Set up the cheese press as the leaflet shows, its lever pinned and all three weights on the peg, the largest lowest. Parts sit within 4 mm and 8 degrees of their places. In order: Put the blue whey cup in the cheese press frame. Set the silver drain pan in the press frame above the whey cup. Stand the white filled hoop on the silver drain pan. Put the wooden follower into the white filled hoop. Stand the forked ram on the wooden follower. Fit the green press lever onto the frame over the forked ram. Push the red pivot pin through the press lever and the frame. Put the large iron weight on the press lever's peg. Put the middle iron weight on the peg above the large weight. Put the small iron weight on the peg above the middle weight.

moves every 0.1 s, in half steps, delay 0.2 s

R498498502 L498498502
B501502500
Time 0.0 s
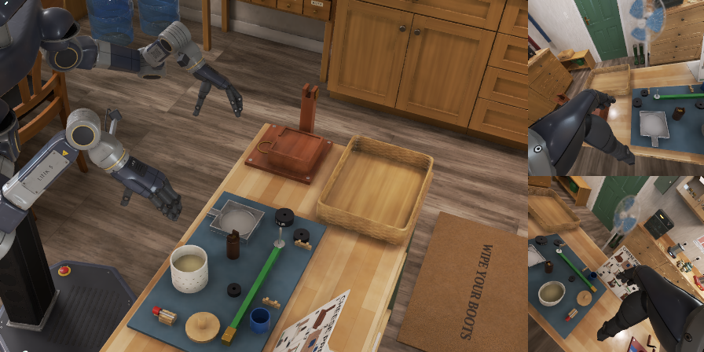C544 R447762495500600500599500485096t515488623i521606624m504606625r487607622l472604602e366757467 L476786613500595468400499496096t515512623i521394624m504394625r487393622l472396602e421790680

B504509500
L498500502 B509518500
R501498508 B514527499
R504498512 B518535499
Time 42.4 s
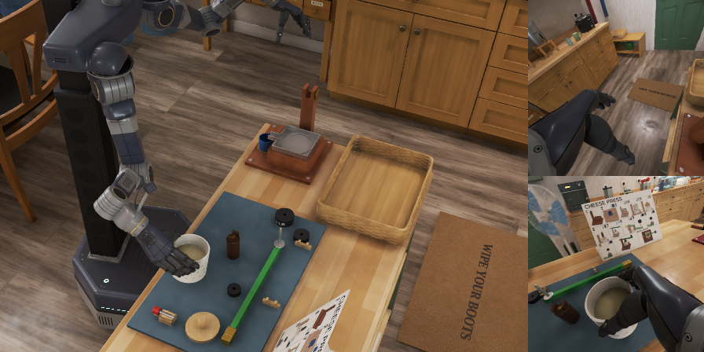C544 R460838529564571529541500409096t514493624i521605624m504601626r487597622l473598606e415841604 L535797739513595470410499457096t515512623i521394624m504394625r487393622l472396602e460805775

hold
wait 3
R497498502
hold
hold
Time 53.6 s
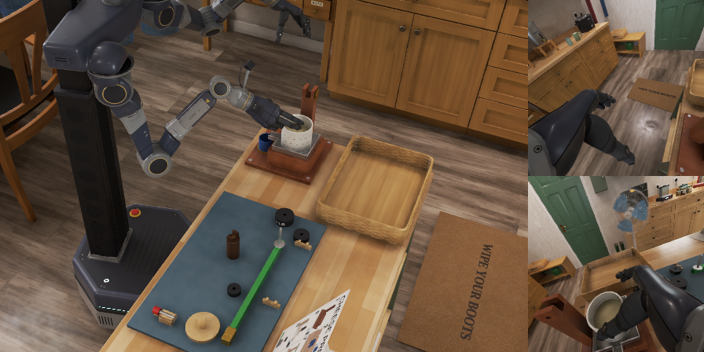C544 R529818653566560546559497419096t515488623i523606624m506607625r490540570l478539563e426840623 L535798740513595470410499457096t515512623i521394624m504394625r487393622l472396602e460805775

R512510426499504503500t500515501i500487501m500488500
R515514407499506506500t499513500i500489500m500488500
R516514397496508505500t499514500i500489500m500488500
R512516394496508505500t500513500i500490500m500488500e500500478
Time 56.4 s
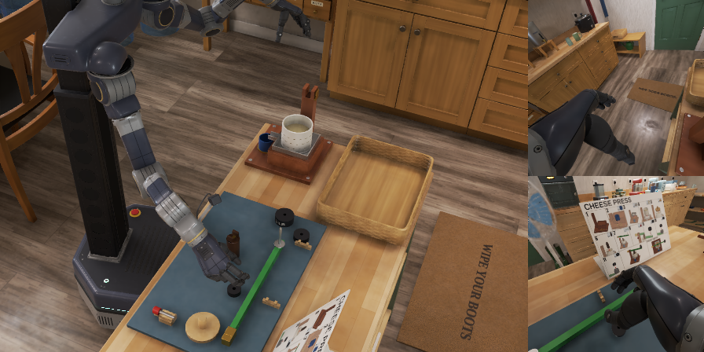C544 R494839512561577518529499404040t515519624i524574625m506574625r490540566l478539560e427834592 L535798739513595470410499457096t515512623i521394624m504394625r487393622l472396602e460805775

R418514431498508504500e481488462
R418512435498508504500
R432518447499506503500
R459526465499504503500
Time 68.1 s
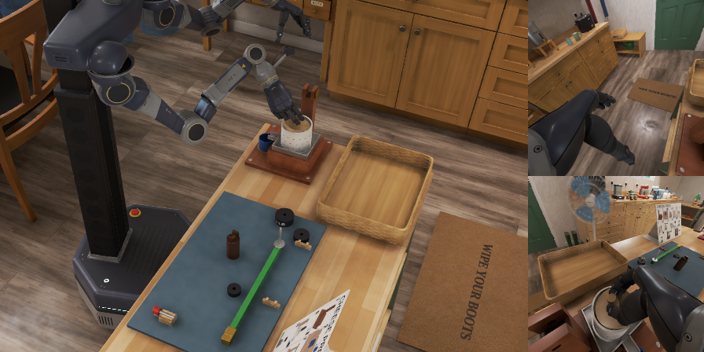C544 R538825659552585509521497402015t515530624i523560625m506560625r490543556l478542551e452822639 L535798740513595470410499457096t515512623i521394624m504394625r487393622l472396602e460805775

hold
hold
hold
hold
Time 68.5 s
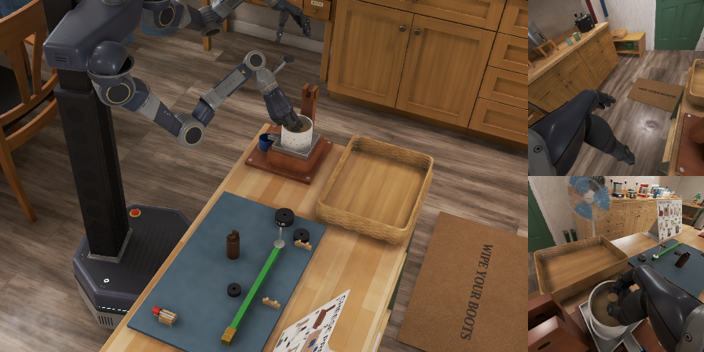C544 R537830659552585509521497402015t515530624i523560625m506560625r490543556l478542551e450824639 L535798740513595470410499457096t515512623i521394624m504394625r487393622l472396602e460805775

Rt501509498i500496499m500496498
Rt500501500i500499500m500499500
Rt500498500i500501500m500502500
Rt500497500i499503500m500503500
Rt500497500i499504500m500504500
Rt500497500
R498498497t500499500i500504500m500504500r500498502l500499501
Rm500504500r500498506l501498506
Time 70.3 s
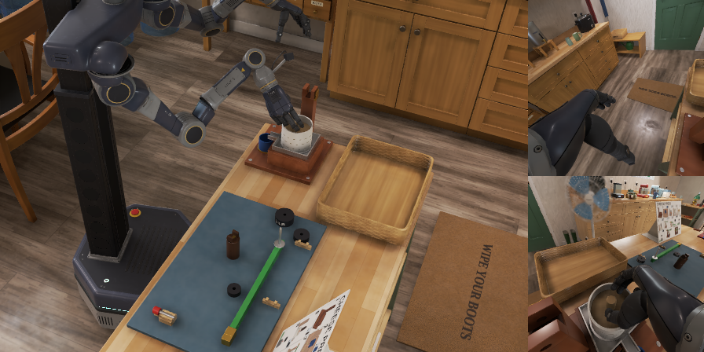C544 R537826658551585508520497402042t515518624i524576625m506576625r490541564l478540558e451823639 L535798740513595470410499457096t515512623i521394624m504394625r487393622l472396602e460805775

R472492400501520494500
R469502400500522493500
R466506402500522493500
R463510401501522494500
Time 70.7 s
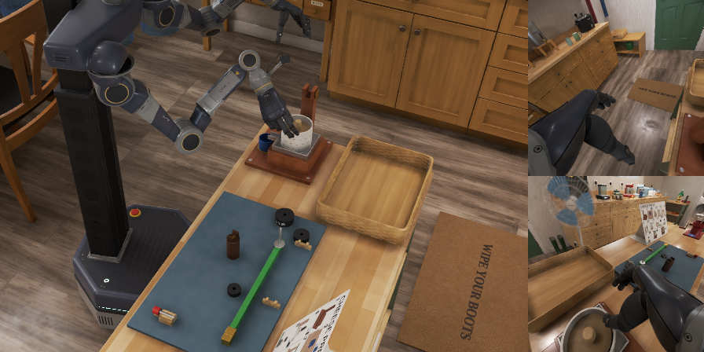C544 R532820640555584502508498400055t515512624i523582625m506582625r490540566l478539560e449826633 L535798740513595470410499457096t515512623i521394624m504394625r487393622l472396602e460805775

R460512404501524494500
R457512406499524496500
R452512407498522494500
R449512409498522494500
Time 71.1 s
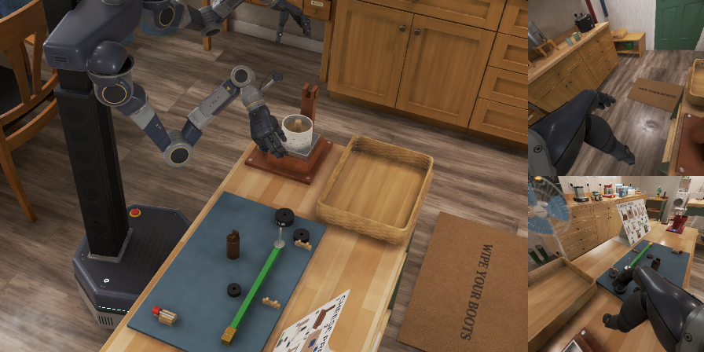C544 R524823619559581493491499400056t515512624i523582625m506582625r490540566l478539560e441833626 L535798740513595470410499457096t515512623i521394624m504394625r487393622l472396602e460805775

R446512411498524494500
R442512413498524494500
R439512416498524494500
R437512417498524494500
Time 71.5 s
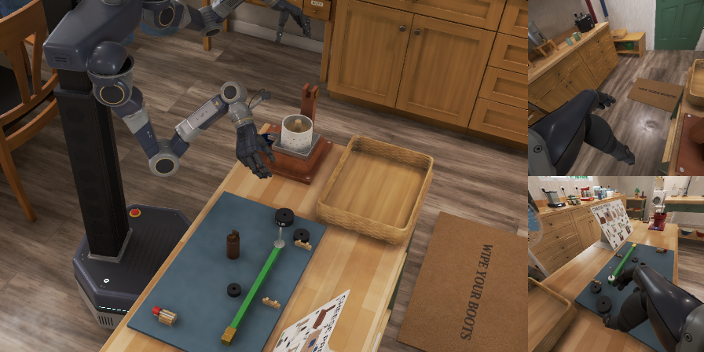C544 R513825598560578482474499404056t515512624i523582625m506582625r490540566l478539560e432838621 L535798740513595470410499457096t515512623i521394624m504394625r487393622l472396602e459805775

R435512421498524494500
R430514424498524494500
R429514425498524494500
R428514428497524495500
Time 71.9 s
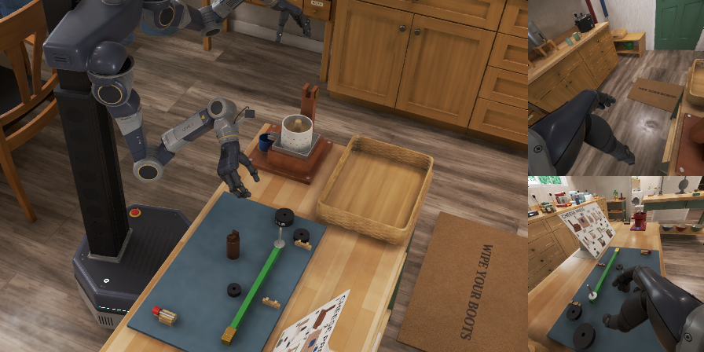C544 R499828580559575471457499410056t515512624i523582625m506582625r490540566l478539560e421841618 L535798740513595470410499457096t515512623i521394624m504394625r487393622l472396602e459805775

R429518433497524495500
R446526443497518495500
R476534458498512497500
R496532476
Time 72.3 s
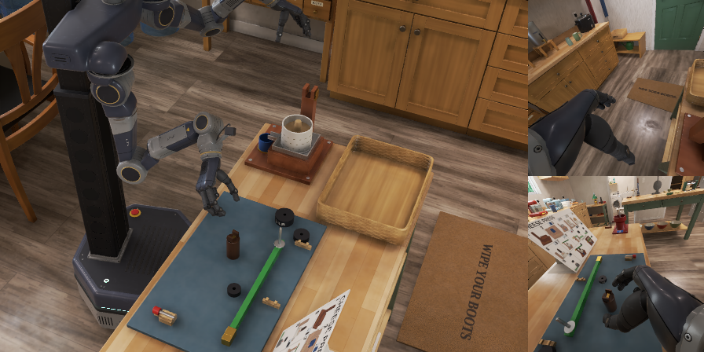C544 R484831564556572459441500419056t515512624i523582625m506582625r490540566l478539560e410843618 L535798740513595470410499457096t515512623i521394624m504394625r487393622l472396602e460805775

R502516492
hold
hold
hold
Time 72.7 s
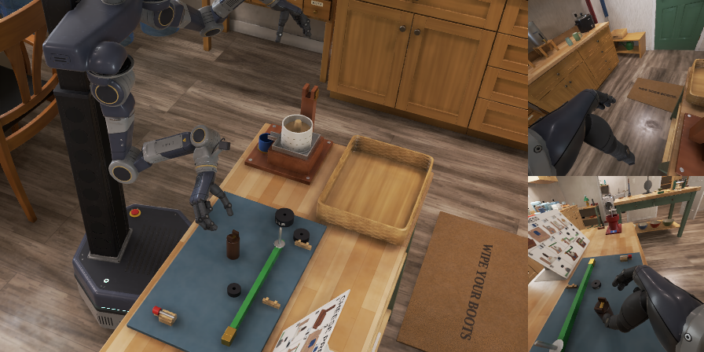C544 R481837558555571455437500422056t515512624i523582625m506582625r490540566l478539560e406843619 L535798740513595470410499457096t515512623i521394624m504394625r487393622l472396602e460805774

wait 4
R499500498
hold
hold
hold
R508518494
R516536489
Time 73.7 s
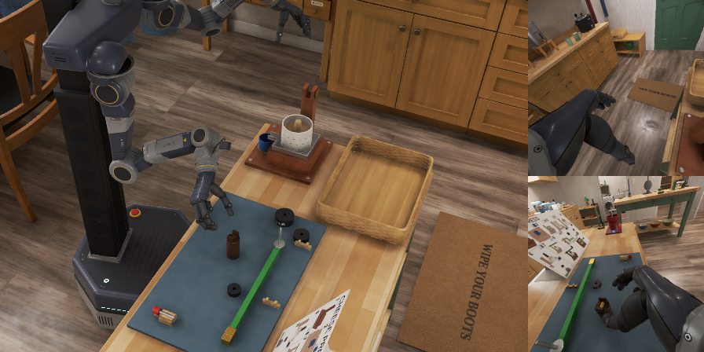C544 R481837558555571455437500422056t515512624i523582625m506582625r490540566l478539560e406843619 L535798740513595470410499457096t515512623i521394624m504394625r487393622l472396602e460805775

R519540485502502499500
R519538485
R515534487
R514530488
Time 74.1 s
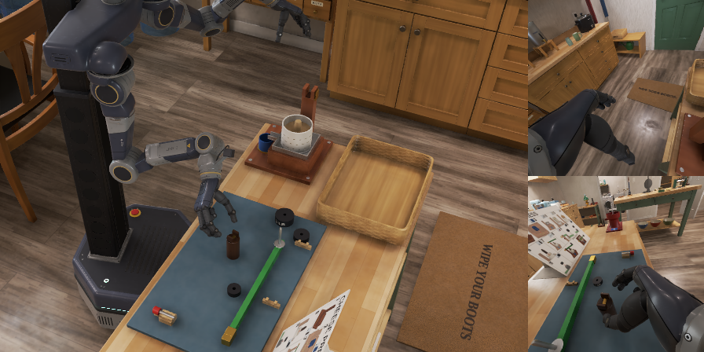C544 R484843556555571455437500423056t515512624i523582625m506582625r490540566l478539560e406843619 L535798740513595470410499457096t515512623i521394624m504394625r487393622l472396602e460805775

R511528488
R509526489
R505514494
hold
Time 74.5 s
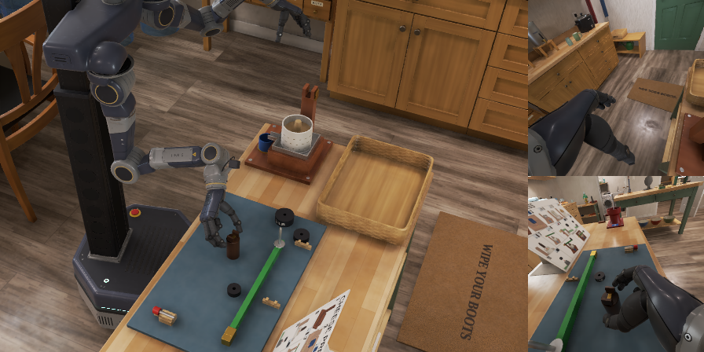C544 R488851553555571455436500423056t515512624i523582625m506582625r490540566l478539560e407843619 L535798740513595470410499457096t515512623i521394624m504394625r487393622l472396602e460805775

hold
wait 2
R499500498t500506500i500495500m500495500
hold
Rt500506500i500495500m500495500
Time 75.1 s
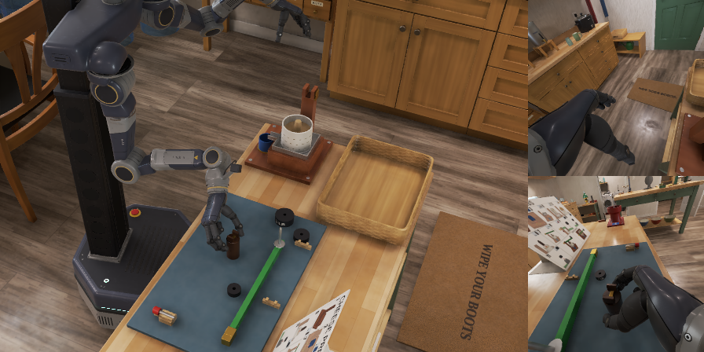C544 R489852552555571455436500423055t515512624i523582626m506582625r490540566l478539560e408843619 L535798740513595470410499457096t515512623i521394624m504394625r487393622l472396602e460805775

Rt500504500i500495500m500495500
Rt500503500i500495500m500495500
Rt500503500i500495500m500495500
Rt500503500i500495500m500495500
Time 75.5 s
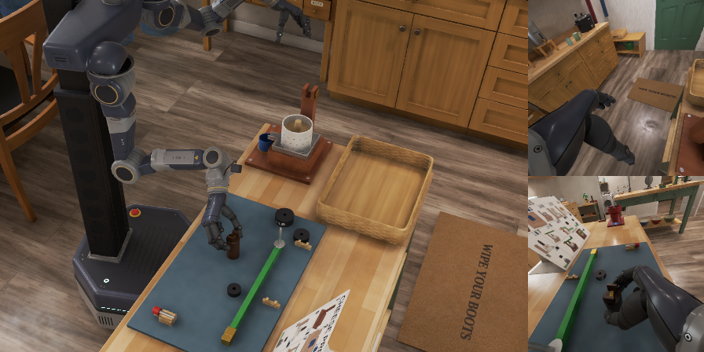C544 R489852552555571455436500423041t515519624i523575626m506575625r490540566l478539560e408843619 L535798740513595470410499457096t515512623i521394624m504394625r487393622l472396602e460805775

Rt500503500i500495500m500495500
Rt500499500i500494500m499500500
Rt500502500i500498500m500499500
Rt501510499i500496499m500496499r500500498l501500498
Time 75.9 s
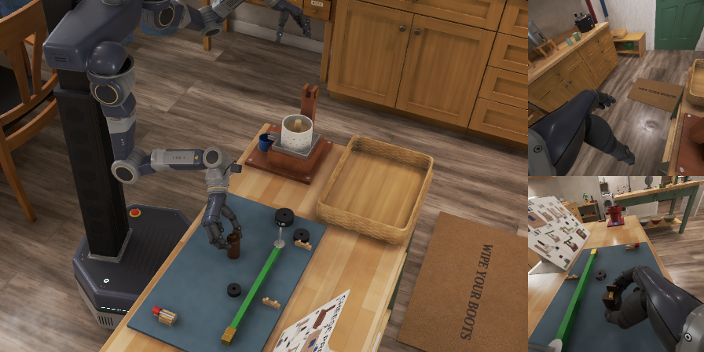C544 R489852552555571455436500423035t515520624i524570626m506570626r490540566l478539560e408843619 L535798740513595470410499457096t515512623i521394624m504394625r487393622l472396602e460805775

Rt502518497i499494498m500492498r500500497
Rt502519496i499492498m500491497r500500497l501500497
Rt501520495i499489497m500490497r500500497
R497498499r500500497l501500498
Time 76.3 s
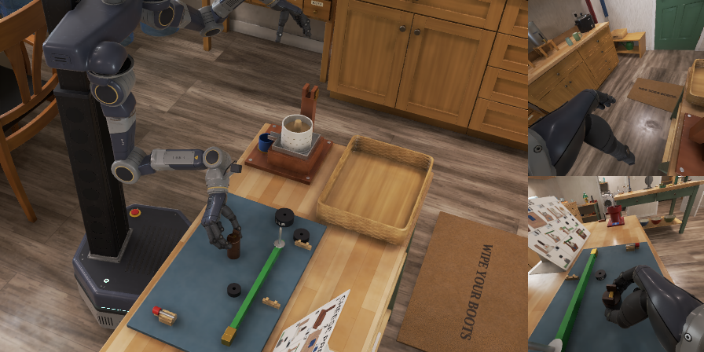C544 R489852552555571456437501423032t515522624i524569626m506569625r490540564l479540558e408843619 L535798740513595470410499457096t515512623i521394624m504394625r487393622l472396602e460805775

R497494499r500500497l500500498
R497480499r500500497l500500498
R499460498
R499448498t502519495r500501497l500501498
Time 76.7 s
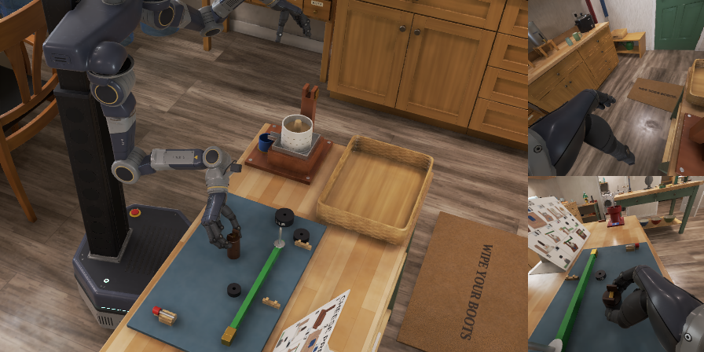C544 R489852552555571456437500423031t515522624i524568625m507569625r490540560l479540555e408843619 L535798740513595470410499457096t515512623i521394624m504394625r487393622l472396602e460805775

R497446499
R497460499
Rr500501499l500501498
hold
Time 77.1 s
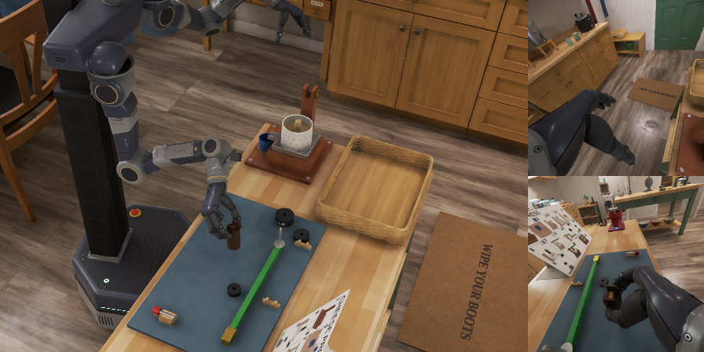C544 R489841552555571456437501423031t515522624i524568625m507569625r490541557l478541553e412843618 L535798740513595470410499457096t515512623i521394624m504394625r487393622l472396602e460805775

hold
Rt503519495r499502499
hold
hold
R516486516500490500500
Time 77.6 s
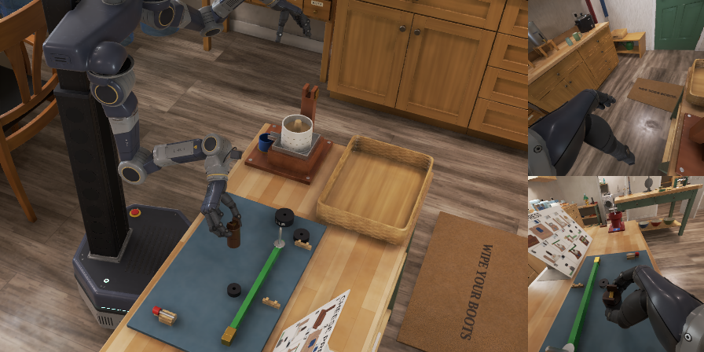C544 R489840552555571455436501423031t515522624i524568625m507569625r490542556l478541551e413842618 L535798740513595470410499457096t515512623i521394624m504394625r487393622l472396602e460805775

R534474532500478500500
R550466543500470500500
R558460552500464500500
R560456558500462500500
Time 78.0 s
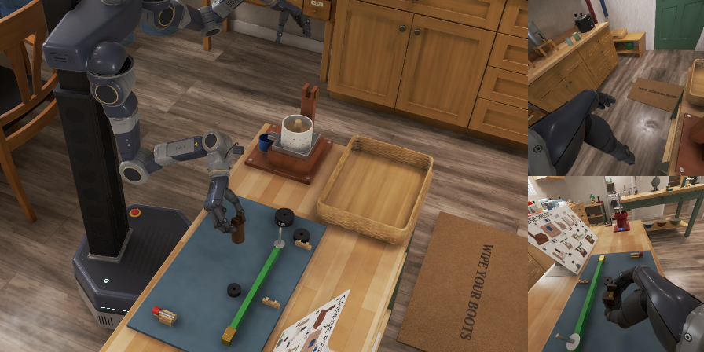C544 R493837556558571460443500418031t516522624i524569625m507569625r490543556l478542551e414842618 L535798740513595470410499457096t515512623i521394624m504394625r487393622l472396602e460805775

R557456561500462500500
R554466564502462499500e528496491
R552476568502462499500e523496491
R548478569500462500500
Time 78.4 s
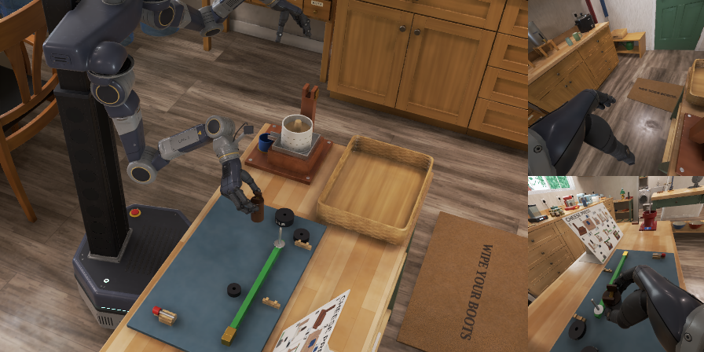C544 R506828569566571477467500405031t516522624i524569625m507569625r490543556l478542551e420841617 L535798740513595470410499457096t515512623i521394624m504394625r487393622l472396602e460805775

R547478572500462500500
R545478576500462500500
R542478578501462502500
R540476579501462502500
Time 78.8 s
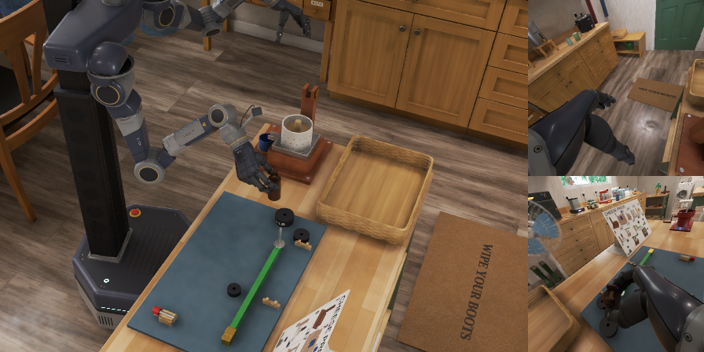C544 R518823585570572497496500400031t516522624i524569625m507569625r490543556l478542551e425840616 L535798740513595470410499457096t515512623i521394624m504394625r487393622l472396602e460805775

R537476581500462500500
R533476582502462499500
R528476583502462499500
R525474585500462500500
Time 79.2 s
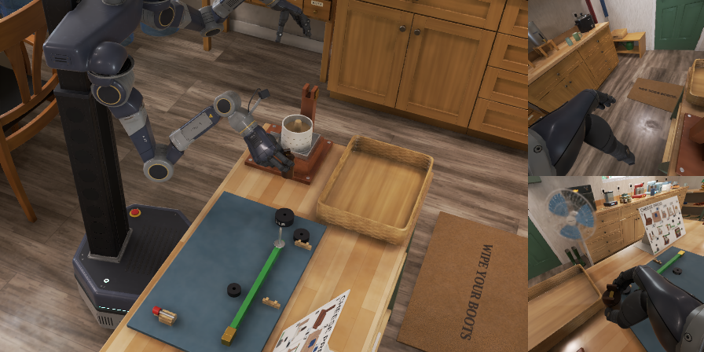C544 R528819604567572517525500403031t516522624i524569625m507569625r490543556l478542551e431838617 L535798740513595470410499457096t515512623i521394624m504394625r487393622l472396602e460805775

R522474587500462500500
R516476586500462500500
R512478587500462500500
R510476588500462500500
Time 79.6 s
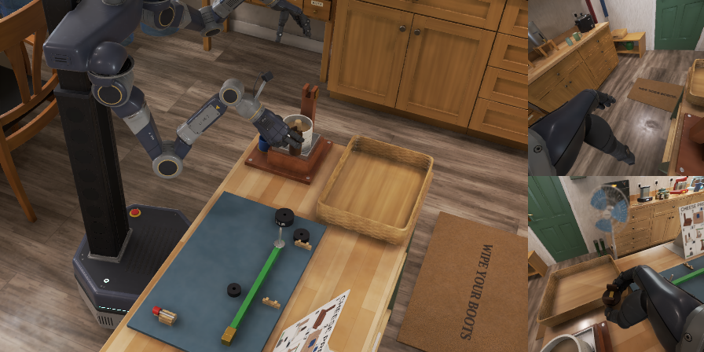C544 R534814624559572536551501414031t516522624i524569625m507569625r490543556l478542551e438835618 L535798740513595470410499457096t515512623i521394624m504394625r487393622l472396602e460805775

R507478588500462500500
R506478586501464502500
R507484580501466502500
R504506558502474499500
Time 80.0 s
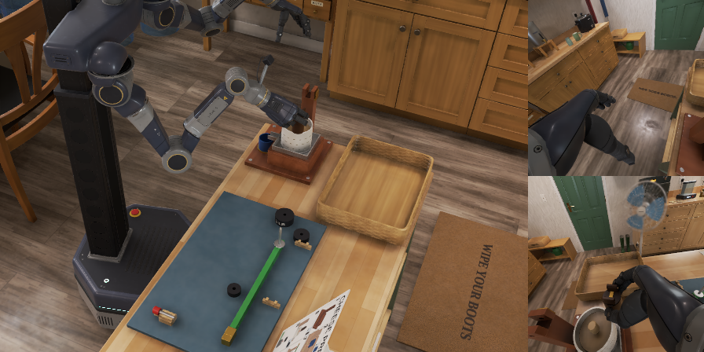C544 R537809644546573551574501432031t516522624i524569625m507569625r490543556l478542551e444832620 L535798740513595470410499457096t515512623i521394624m504394625r487393622l472396602e460805775

R500526532502486499500
R496522512500494500500
R497506502
hold
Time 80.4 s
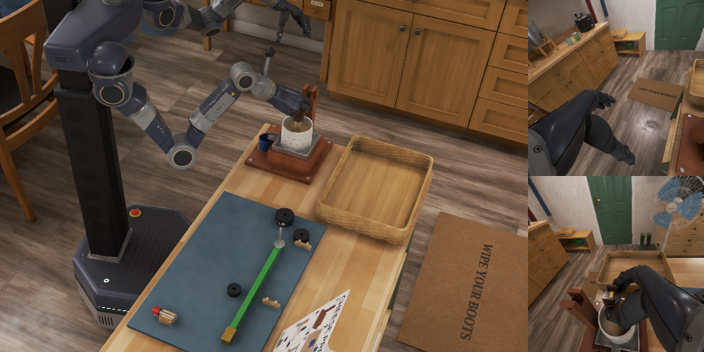C544 R538810658535573559585502448031t516522624i524569625m507569625r490543556l478542551e446830622 L535798740513595470410499457096t515512623i521394624m504394625r487393622l472396602e460805775

hold
hold
R499502496501498497500
R498506494
R498506494
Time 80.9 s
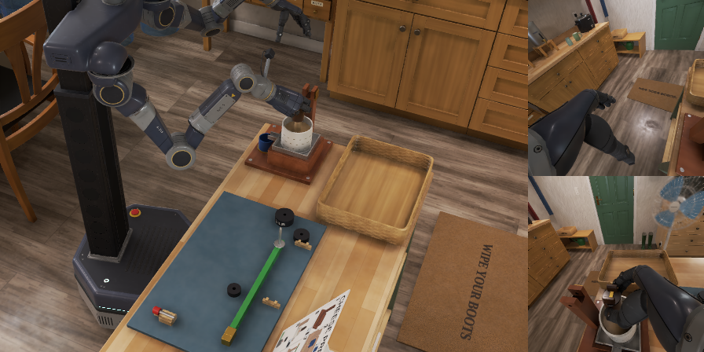C544 R538811659534573559586501449031t516522624i524569625m507569625r490543556l478542551e446830622 L535798740513595470410499457096t515512623i521394624m504394625r487393622l472396602e460805775

R498504497499500498500
R499506498
R497508499
R497520499
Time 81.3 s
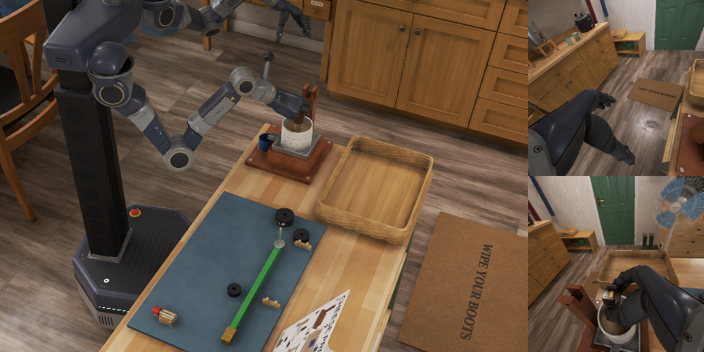C544 R538813658535573559586500449031t516522624i524569625m507569625r490543556l478542551e444831621 L535798740513595470410499457096t515512623i521394624m504394625r487393622l472396602e460805775

R497532499
R497534499
R496530498
R496516498
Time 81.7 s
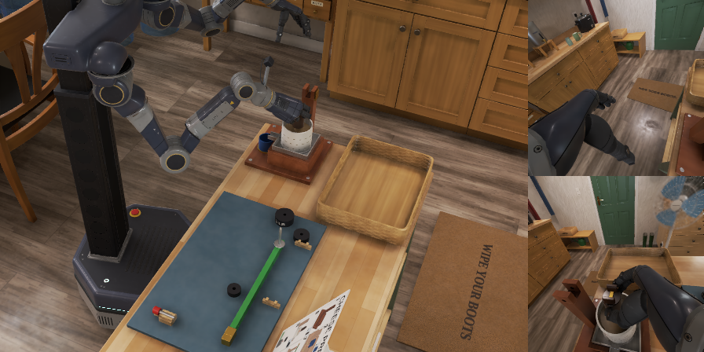C544 R538818658535573559586500449031t516522624i524569625m507569625r490543556l478542551e442833621 L535798740513595470410499457096t515512623i521394624m504394625r487393622l472396602e460805775

hold
R499500498
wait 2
Rt500515497i498492498m500493498
Rt500505499i499497499m500497499
Rt500499500i500501500m500501500
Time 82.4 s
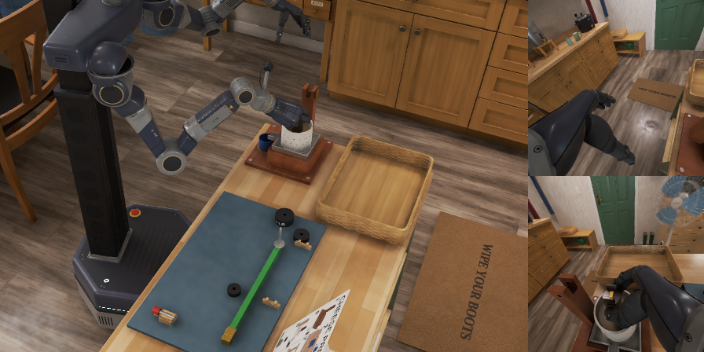C544 R538822658535573559586500449033t516521624i524569625m507569625r490543556l478542551e439835621 L535798740513595470410499457096t515512623i521394624m504394625r487393622l472396602e460805775

Rt500498500i501502500m500502500
Rt500497500i500503500m500503500
Rt500496500i500504500m500504500
Rt500493500i500509500m500509500r500498504l500499504
Rt499496500i500507500m500507500r500499504l500499503
Rr500498507l501498506
Ri499501500l501500503
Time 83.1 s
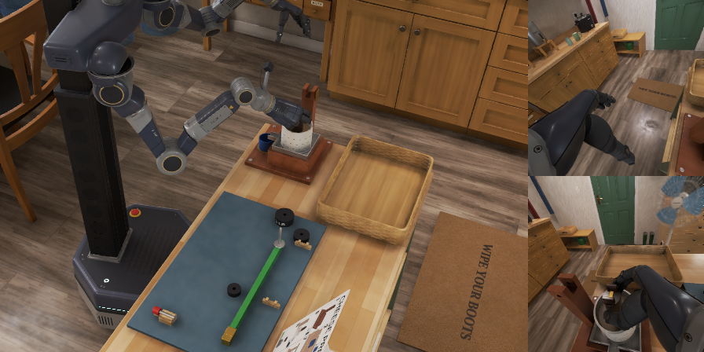C544 R538822658535573559586500449044t516516624i524575626m507575626r490542557l478541552e439835621 L535798740513595470410499457096t515512623i521394624m504394625r487393622l472396602e460805775

Rr500501503l500500503
Rr500500502l500500502
Rr500500502
hold
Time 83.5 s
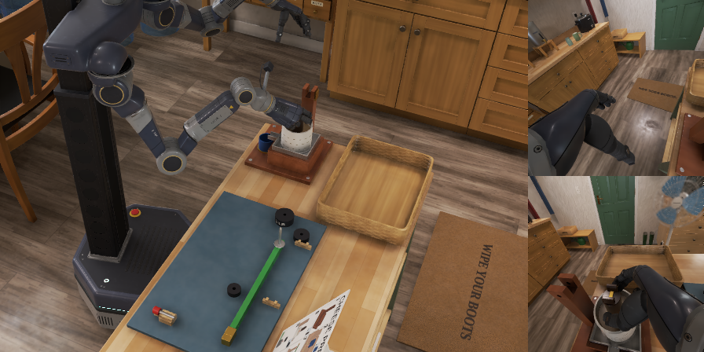C544 R538822658535573559586500449050t515514624i524579625m507579625r490541564l478540557e439835621 L535798740513595470410499457096t515512623i521394624m504394625r487393622l472396602e460805775

Rl501500501
R496494498t500504500i500496500m500495500
R491474487t500505500i500495500r500499501
R483452473t500505500i500495500m500495500e519488489
R480442458498500501500t500504500i500495500m500496500
R480446443493498505500t500504500
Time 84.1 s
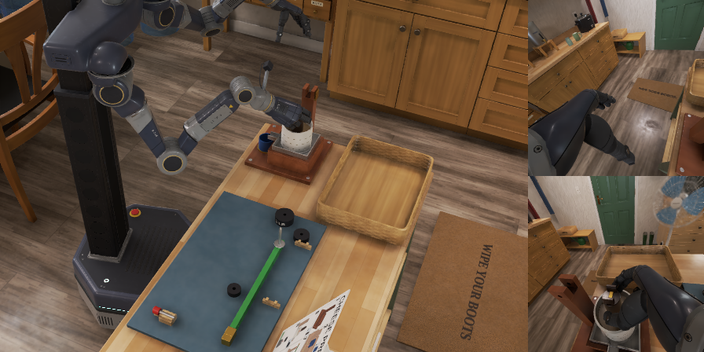C544 R537819657535573559586500449044t515517624i524576626m507576625r490540566l479540559e440834621 L535798740513595470410499457096t515512623i521394624m504394625r487393622l472396602e460805775

R485472425487498509500
R491504409479498512500t500508499i500496499m499495499r500501498l500500499
R493522402475498513500t500501500i501500500m499500500r500501500l500499500
R492526401474496515500i500501500m500501500
